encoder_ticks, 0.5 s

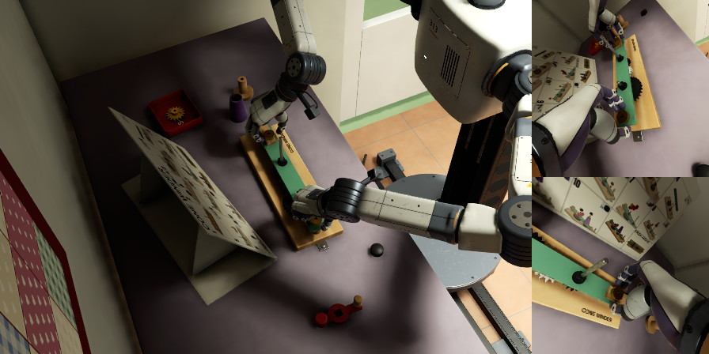R joints 107 31 -116 115 62 -77 94, 523 -118 80, -7 -14 -99, 99 -12 -5, 35, tips 15 22 124, 24 72 125, 6 72 126, -10 40 65, -22 40 58. L joints 95 53 -105 103 110 -46 -33, 525 159 70, 0 1 -100, -29 96 1, 35, tips 15 -22 124, 23 -72 126, 6 -72 125, -10 -40 65, -22 -39 57. Torso joints 612. Base. Camera 866 853 1252, -19 -57 -80, -92 39 -6
3269,2399,729,3360,2749,1168,3120,35,15,22,124,24,72,125,6,72,126,-10,40,65,-22,40,58,3133,2652,851,3216,3302,1520,1668,35,15,-22,124,23,-72,126,6,-72,125,-10,-40,65,-22,-39,57,612,0,0,2048

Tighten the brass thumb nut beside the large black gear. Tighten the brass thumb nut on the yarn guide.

3281,2516,701,3391,2730,1449,2697,35,16,22,124,24,72,125,6,72,126,-10,41,66,-21,39,59,3186,2669,782,3375,2810,1545,2475,35,15,-22,124,23,-73,126,6,-72,125,-10,-40,66,-21,-39,59,614,0,0,2048
